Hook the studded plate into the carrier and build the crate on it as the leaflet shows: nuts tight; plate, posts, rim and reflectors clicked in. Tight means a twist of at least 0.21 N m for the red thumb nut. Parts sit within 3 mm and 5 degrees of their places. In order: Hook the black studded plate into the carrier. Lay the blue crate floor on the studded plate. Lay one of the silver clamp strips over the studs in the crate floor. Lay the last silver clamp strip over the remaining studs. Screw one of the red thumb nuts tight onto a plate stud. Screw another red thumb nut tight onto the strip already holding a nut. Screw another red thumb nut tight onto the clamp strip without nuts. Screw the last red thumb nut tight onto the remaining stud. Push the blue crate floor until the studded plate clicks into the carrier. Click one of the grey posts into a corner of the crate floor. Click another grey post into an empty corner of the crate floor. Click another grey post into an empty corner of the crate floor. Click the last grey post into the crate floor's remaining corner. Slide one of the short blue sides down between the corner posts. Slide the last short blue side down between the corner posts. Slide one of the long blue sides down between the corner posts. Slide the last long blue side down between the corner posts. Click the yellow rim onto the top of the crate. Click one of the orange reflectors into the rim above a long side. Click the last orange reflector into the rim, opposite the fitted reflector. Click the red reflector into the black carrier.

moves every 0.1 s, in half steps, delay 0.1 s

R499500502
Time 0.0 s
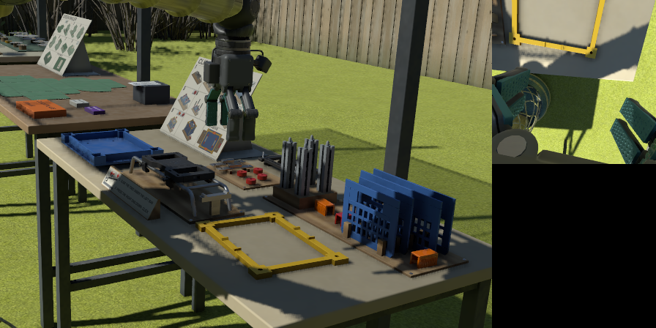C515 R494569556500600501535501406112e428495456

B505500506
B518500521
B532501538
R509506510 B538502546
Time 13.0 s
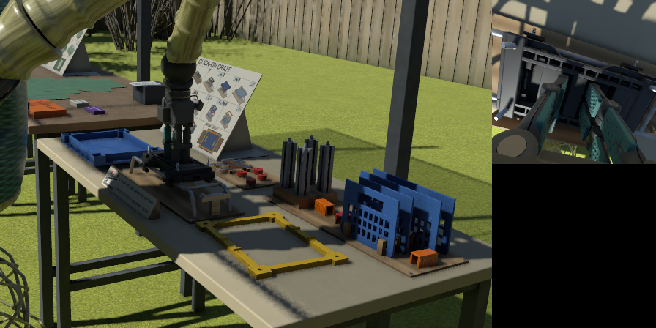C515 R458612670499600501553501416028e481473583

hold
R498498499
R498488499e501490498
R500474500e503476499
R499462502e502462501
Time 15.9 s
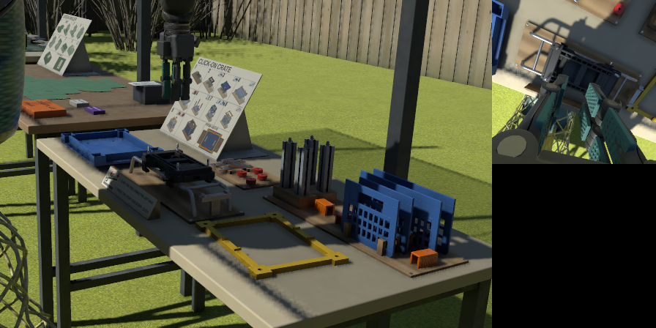C515 R455572676499600501566501425028e481436586

R471526575498464499500e508542573
R470532583500464500500
R466534588500464500500
R466532590500464500500e495548585
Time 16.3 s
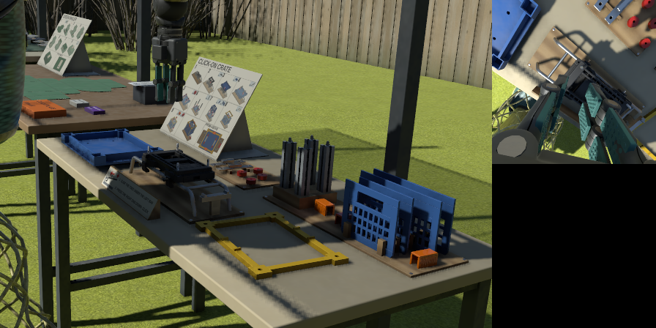C515 R448578693499600500584501445028e481444601

R466534588500464500500e495554579
R469536587502464501500e489552579
R467536586502464501500e485552577
R466534588501464498500e481552576
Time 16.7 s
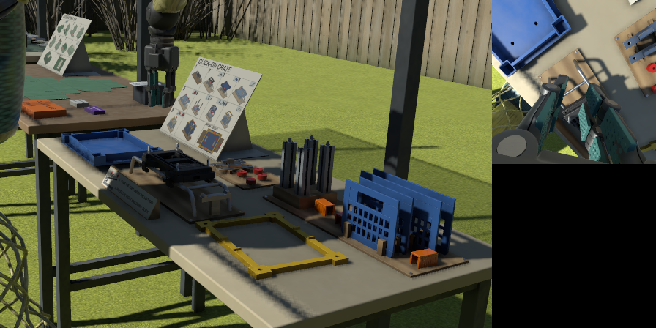C515 R441585712499600499596501471028e479455620

R466534588501464498500e480558574
R466534588503464499500e477556570
R469534587502462501500e471554570
R466534588500462500500e466558571
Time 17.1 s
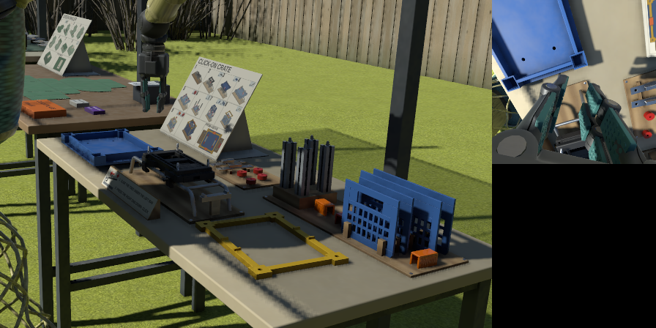C515 R433593731499600499600501498028e474468637

R466534588501464498500e466562566
R467534586503464499500e462560565
R470534583503464499500e461562560
R472536577503464499500
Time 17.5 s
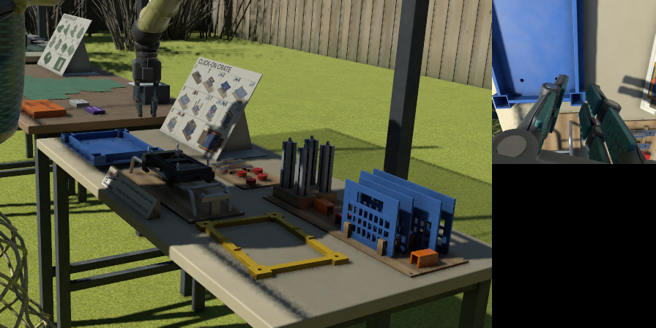C515 R425600750499600499597501526028e466481652

R474542567501464498500
R479550558501468498500
R487562538502476501500e477564528
R496568518502484501500e488558515
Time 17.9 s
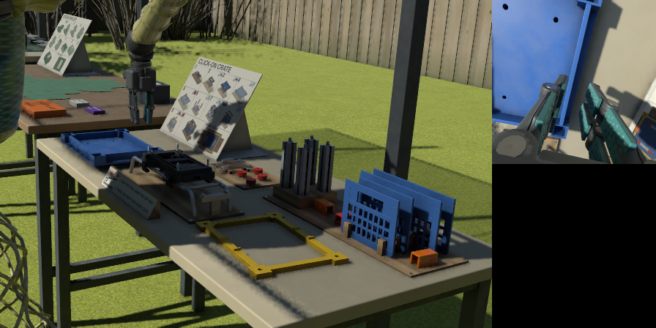C515 R419610764500600499587501549028e457495663

R503546503e495534507
R502514501503498499500
hold
hold
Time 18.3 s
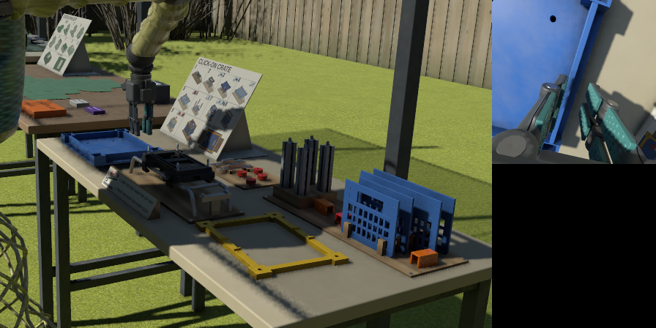C515 R419618765499600500584501554028e455503665

hold
hold
hold
R501500498
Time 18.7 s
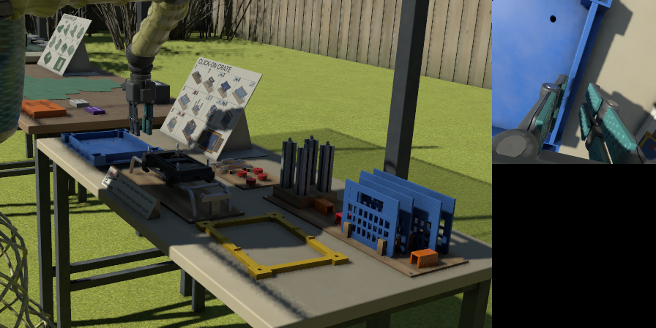C515 R419618765500600500584500554028e455503665

R501500498
hold
hold
R491512497
R484524496499502502500
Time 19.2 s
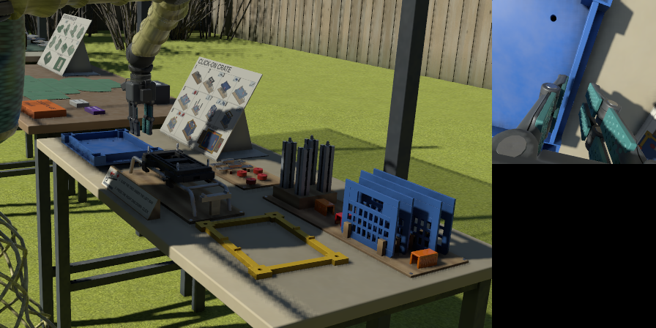C515 R419618765500600500584500554028e455503665

R486528497
R496526499
R500526500
R500524500
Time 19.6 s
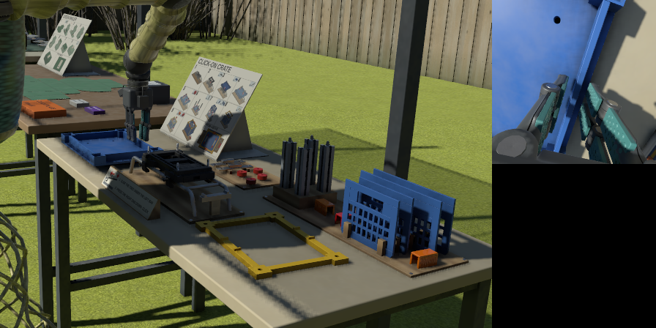C515 R417624765499600499585501553028e454506666

R500514500
R501504498
hold
R500498500500500500472
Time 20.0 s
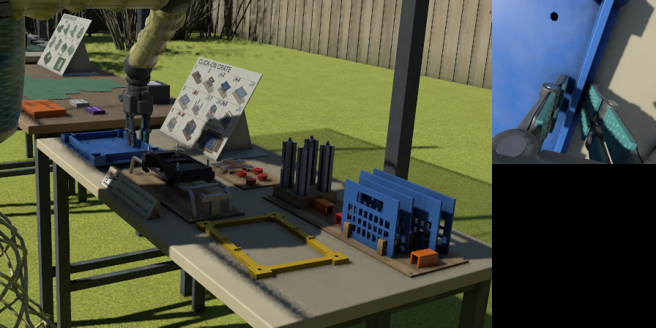C515 R417627765499600499585501553028e453508667

hold
R500500500
hold
hold
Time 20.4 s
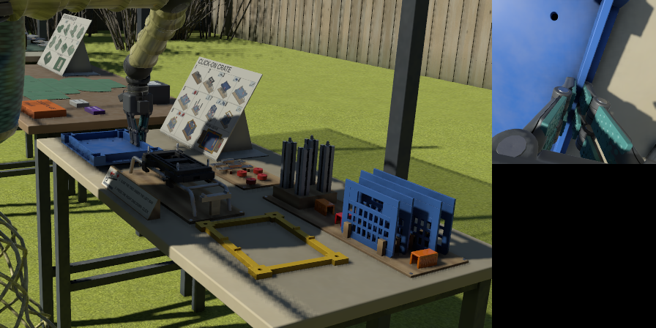C515 R417627765499600499585501553008e453508667

hold
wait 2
R505466491e515480488
R514434479e531454473
R528424457e548442456
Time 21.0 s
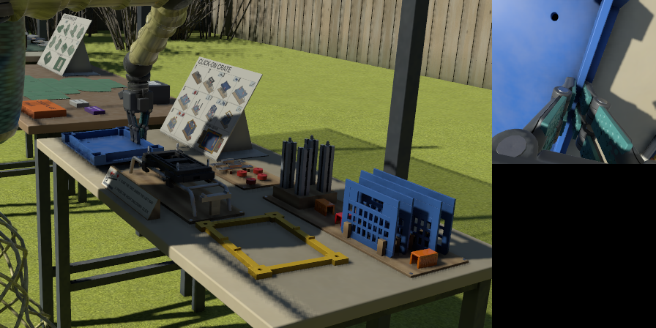C515 R418623763500600500585500553008e454506666

R541432438499500504500
R549444428
R552450427e558452434
R551454423497500503500
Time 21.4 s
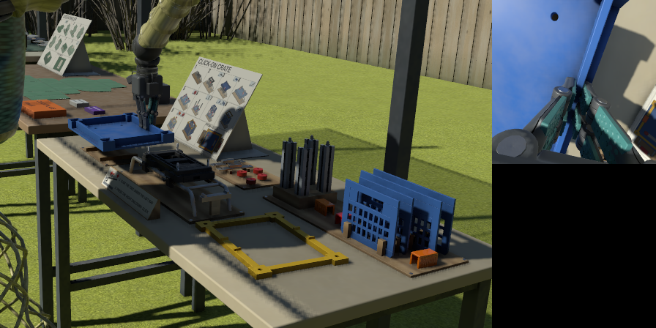C515 R427610750499600501585500553008e466492655

R552458421
R554462420497500503500e550464425
R554466421e549472422
R556472420e545474421
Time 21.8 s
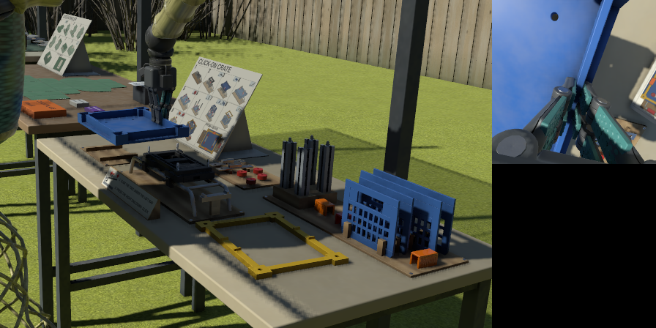C515 R439601733499600500584501554008e477482639

R555476418e542474419
R556480416e540478417
R558484417497502503500e539482416
R557486418e534484417
